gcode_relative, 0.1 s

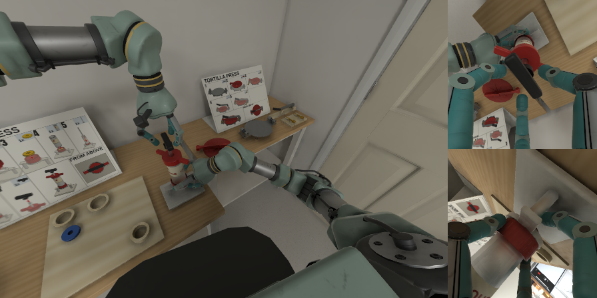R 502 -11 53, 32 72 -61, -92 8 -38, 61, tips 0 -33 146, 31 18 147, -37 28 148. L 501 -2 270, -1 0 -100, -13 99 0, 49, tips 0 32 146, 28 -16 147, -28 -16 146. Base. Camera 104 -29 574, 68 -25 -69, -35 -94 0

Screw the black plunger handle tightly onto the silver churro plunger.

T1 G91 G1 X0.0 Y0.0 Z0.0 A0.0 B0.0 C0.0 S45.8
T2 G91 G1 X0.0 Y0.0 Z0.0 A0.0 B0.0 C0.0 S49.0
